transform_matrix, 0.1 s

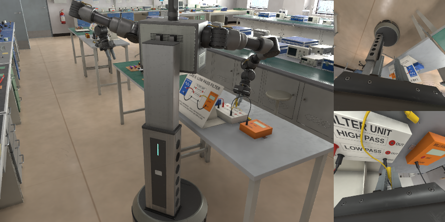R 311 -358 121, -63 15 -77, -19 -98 -4, 12. L 179 531 372, -11 -43 -90, 97 -26 1, 30. Base. Camera -1416 -628 838, 83 38 -42, 41 -91 -1
right matrix: 0.757 -0.189 -0.626 0.311 -0.120 -0.981 0.152 -0.358 -0.642 -0.040 -0.765 0.121; gripper: 0.012
left matrix: 0.239 0.965 -0.107 0.179 0.863 -0.261 -0.432 0.531 -0.445 0.011 -0.895 0.372; gripper: 0.030
base: 0.000 0.000 0.000

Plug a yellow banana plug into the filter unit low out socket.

right matrix: 0.726 -0.199 -0.658 0.309 -0.147 -0.980 0.133 -0.358 -0.672 0.001 -0.741 0.097; gripper: 0.000
left matrix: 0.239 0.965 -0.106 0.178 0.863 -0.261 -0.433 0.531 -0.445 0.012 -0.895 0.372
